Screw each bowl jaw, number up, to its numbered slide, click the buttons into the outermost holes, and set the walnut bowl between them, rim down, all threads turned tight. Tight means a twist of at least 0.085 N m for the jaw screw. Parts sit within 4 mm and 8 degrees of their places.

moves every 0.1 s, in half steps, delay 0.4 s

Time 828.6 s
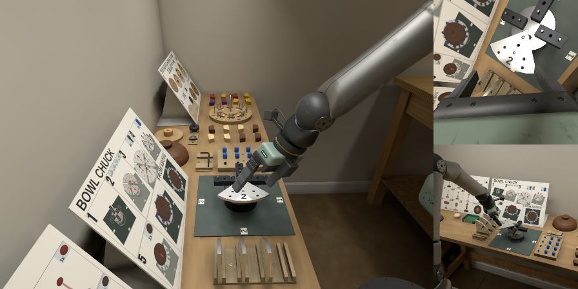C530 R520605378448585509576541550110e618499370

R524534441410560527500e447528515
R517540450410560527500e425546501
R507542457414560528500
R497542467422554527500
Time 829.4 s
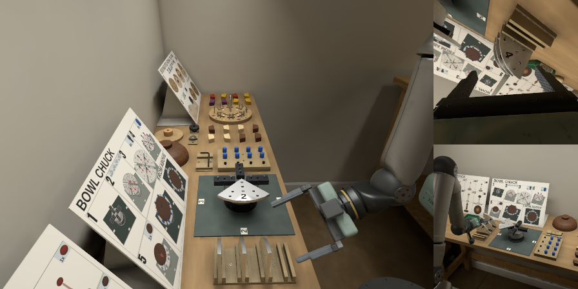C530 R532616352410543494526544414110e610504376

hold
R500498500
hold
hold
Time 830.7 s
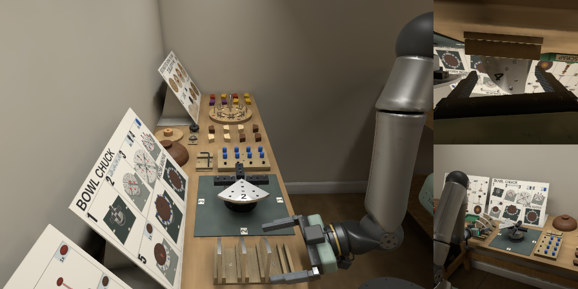C530 R523628349405531505500516401110e590524374

hold
hold
hold
hold
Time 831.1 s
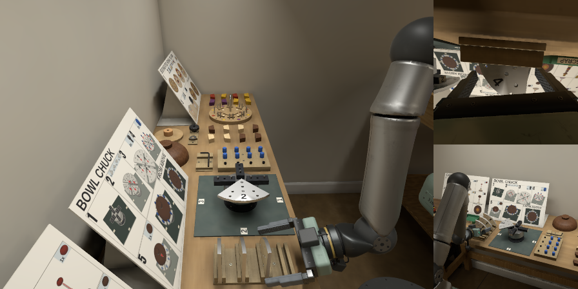C530 R521629349405531505501516401110e589526374

hold
R500492500
R500480500502500500500
R500464502508498501500
R500452502521492497500e538454492
R498450510549478484500e559432490
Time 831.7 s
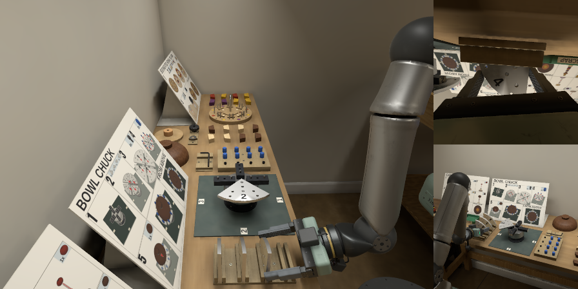C530 R521629349405531504501516401086e589526374

R499456518574464470500e575422490
R500464524577456462500
R502472527572452457500
R501474529565446454500
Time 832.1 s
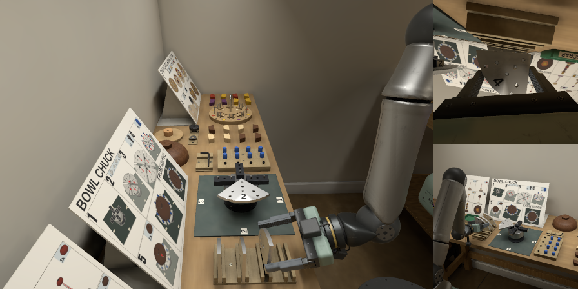C530 R521621350406533504506528404086e594519374

R503476531558440455500
R505478533554434456500
R504480535550426456500
R503480541546418457500
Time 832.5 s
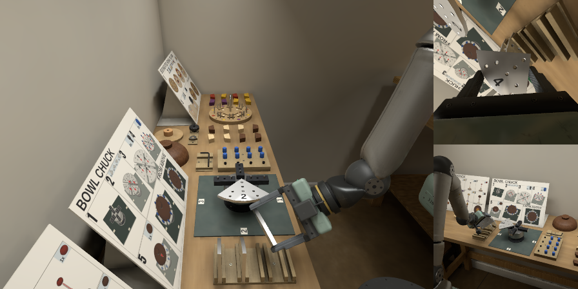C530 R521614355419558498549566443086e610504373

R502480547540412458500
R502480547531406461500
R502482549524400464500
R502484551516398466500
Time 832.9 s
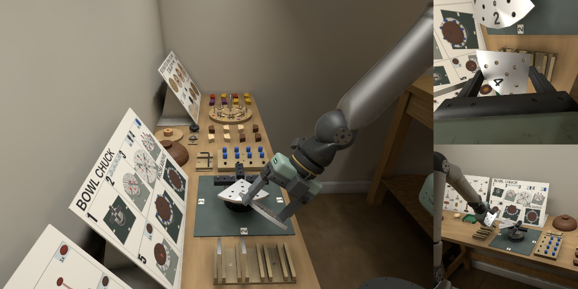C530 R521609363446584491583555508086e619498375

R502484551507396469500
R499486553498394473500
R497488554492392478500
R497490556484394485500
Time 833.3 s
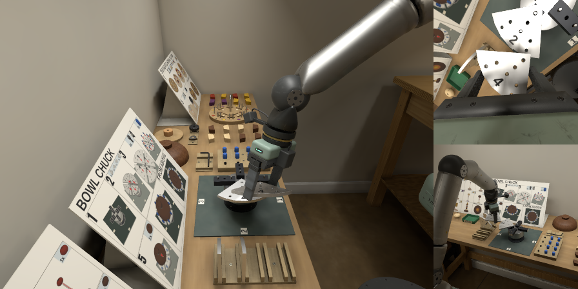C530 R522604374482597486562523575086e612501389

R494492558479394492500
R492496561477394502500
R490500561476396512500
R490502561475398516500
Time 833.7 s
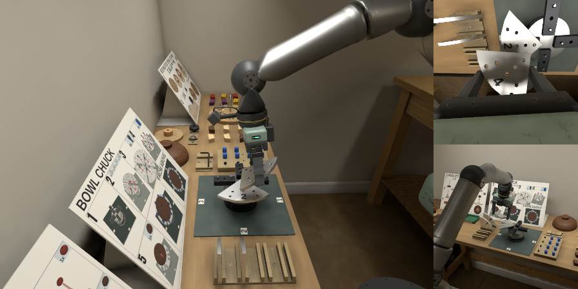C530 R521601386514598483491519598086e601513401

R487506563475400518500
R486512560472400520500
R486516558472398520500
R486524557474398520500
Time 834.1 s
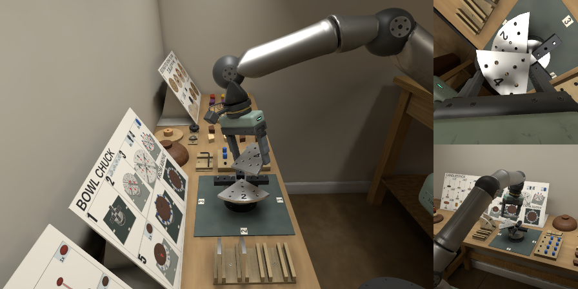C530 R520600400525595482423531556086e594525411

R487532553474400520500
R491538543477410518500
R492540533479424515500
R495534519486448512500
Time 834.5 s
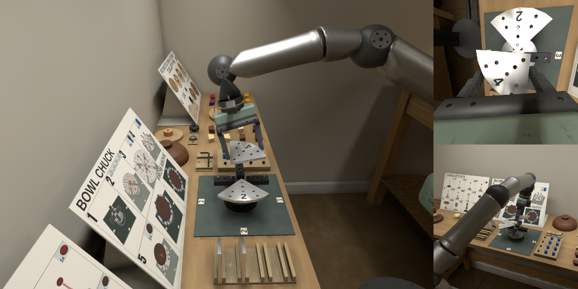C530 R516603413525595482405522479086e591534420

R498528510493472507500
R502514502497488504500
hold
hold
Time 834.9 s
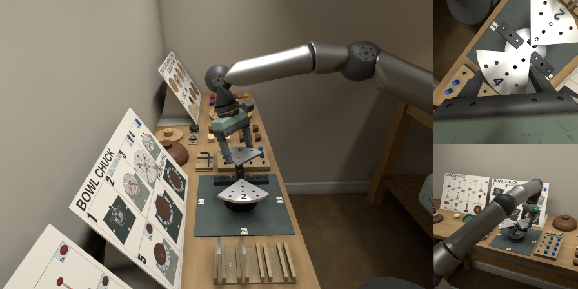C530 R514611422525595482435503424086e589543426

hold
hold
R500506500500500498500
R500512500
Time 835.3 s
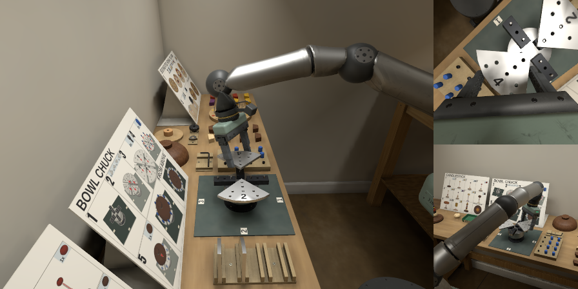C530 R514614423525595482442500419086e589545427

R500514500
R500512500
R500510500
R500508500
R500508500
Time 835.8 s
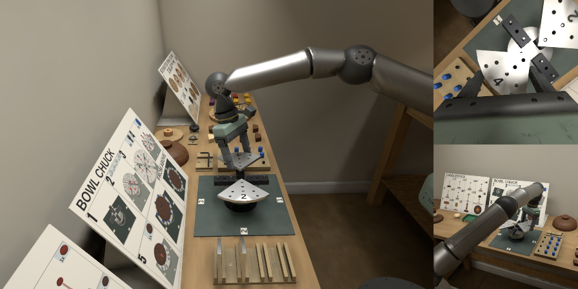C530 R514616422525595482441500419086e589546427

R500508500
R500508500
R500508500
hold
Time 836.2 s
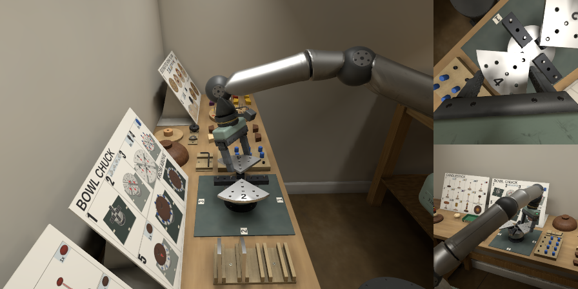C530 R514618422525595482441500419086e588547427

hold
R500502500500500500510
R502500502500500500504
hold
hold
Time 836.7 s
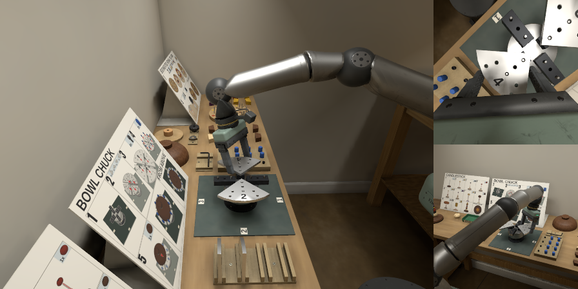C530 R514620423525595482441500419086e588548428

hold
hold
hold
R500494500
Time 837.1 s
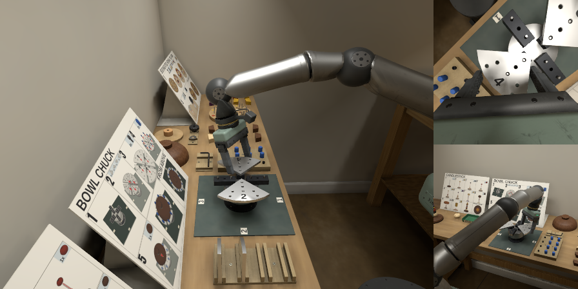C530 R514620423525595482441500419090e588548428

R498484498500502502500
R497468495506512511500
R498456489515522521500
R500456474525528535500e565392501
R501468458531528544500
R507478444535524544500
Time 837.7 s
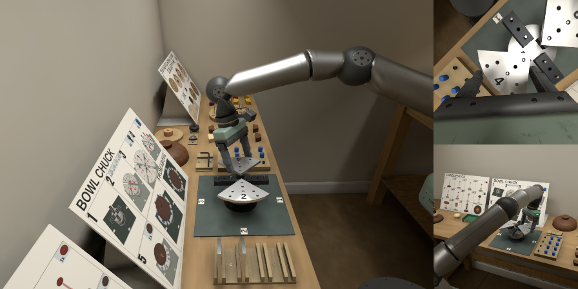C530 R514618423525595482441500419090e589546428

R509486437539518543520
R510492429544510540500
R515496421547502536500
R517502412549492533500
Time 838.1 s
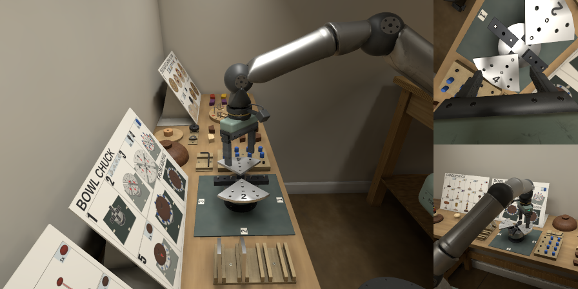C530 R514610417498600496427496432090e601525427

R518506404552482531500e498482380
R516512393552470529500e490500393
R513518387550460527500e480516403
R508524384546450526500e473526418
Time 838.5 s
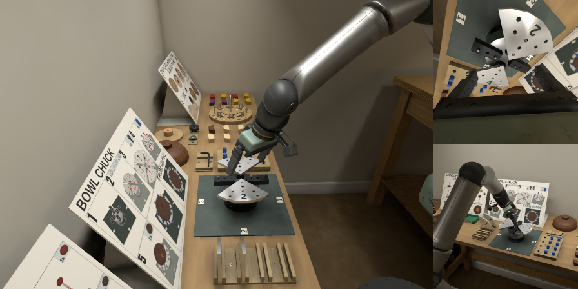C530 R517608402469590529423494436110e609506403

R503528387540442527500e471534434
R497532398530438525500e469536454
R491534411518438523500
R484530437508446522500
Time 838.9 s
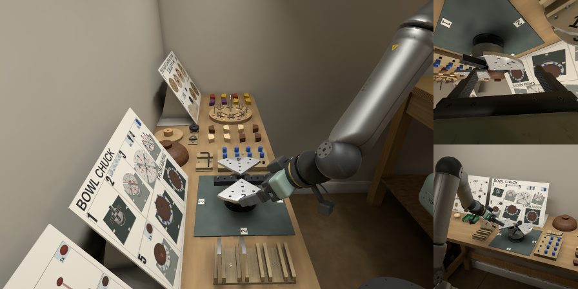C530 R521610379441565549440505421110e608505379

R483528459503456519500
R484520477500470512500
R485512491497484508500
R490504498
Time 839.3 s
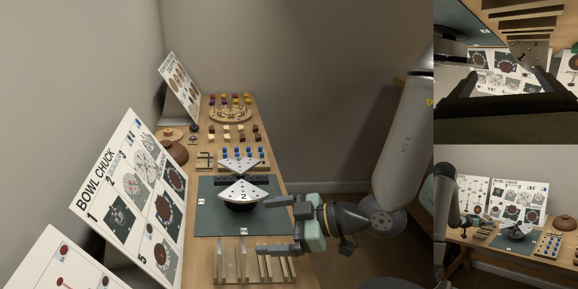C530 R521617356413541527478517404110e601512369

hold
hold
hold
hold
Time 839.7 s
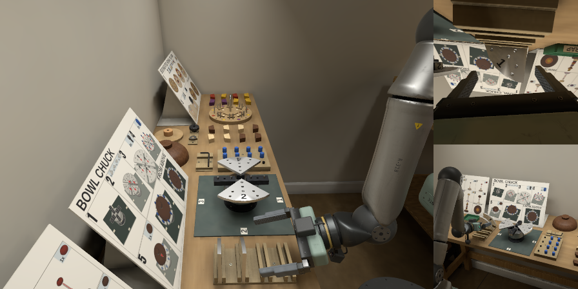C530 R518622349405531506500516401110e595519370

hold
R486514502
R471528501500498500500
R464534500
R467528501
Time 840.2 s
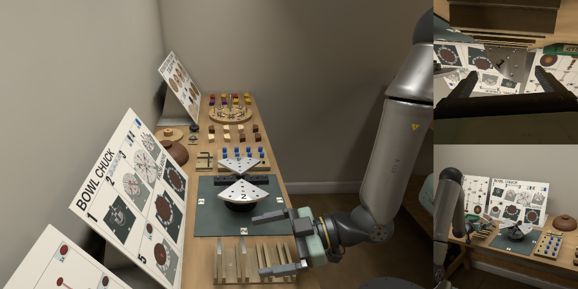C530 R517622349405531505500516401110e595519370

R478520500
R488510500
hold
hold
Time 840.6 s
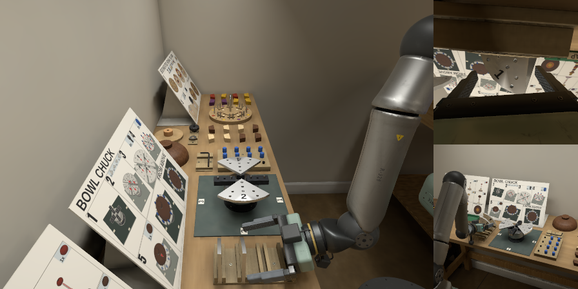C530 R511627350405531504501516401110e591524370

R500500500500500500462
hold
hold
hold
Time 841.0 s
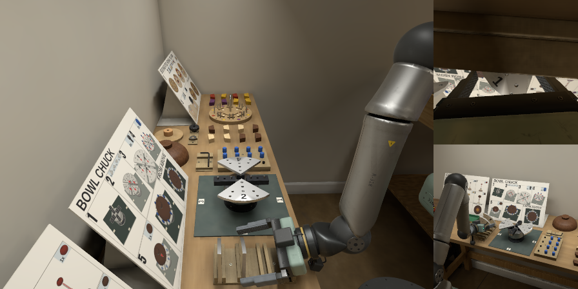C530 R509629349405531504501516401110e589527370

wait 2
R500492500
R500482500
R500466500500502498500
R501452504497506491500
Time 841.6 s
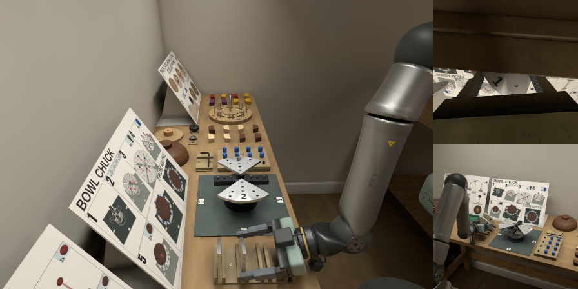C530 R509629349405531504501516401086e589527370

R507448517490518476500
R515452533482530462500
R518462536476536461500
R520472538473538467500
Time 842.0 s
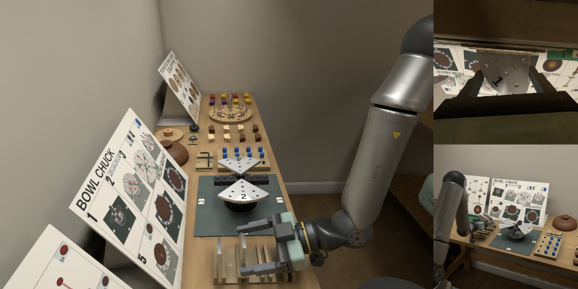C530 R509624350406533505500516401086e591524370

R520478540474538473500
R519480542475540478500e524476516
R519482542473542481500e516482525
R521484546468548482500e515486533
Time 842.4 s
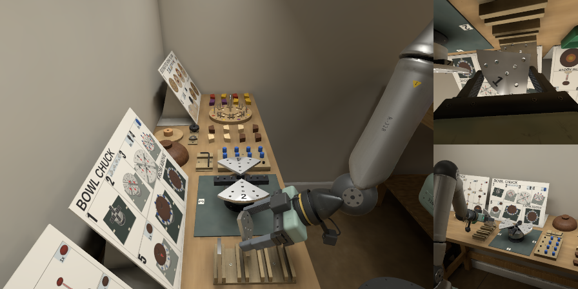C530 R512615357420557519480504402086e604509372

R525484555465558482500
R530486564458566483500
R532488572450576485500
R534488577443584488500
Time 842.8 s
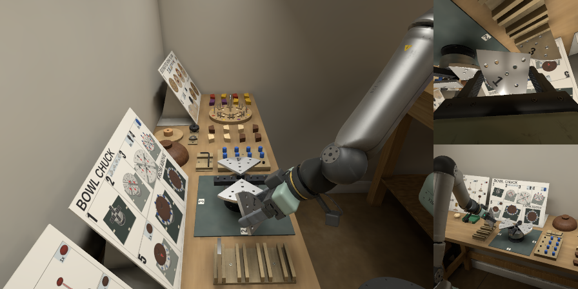C530 R516611366438574527450490414086e610503376

R532494576437584489500
R530500574433582489500
R528506574431578486500
R525514569432572484500
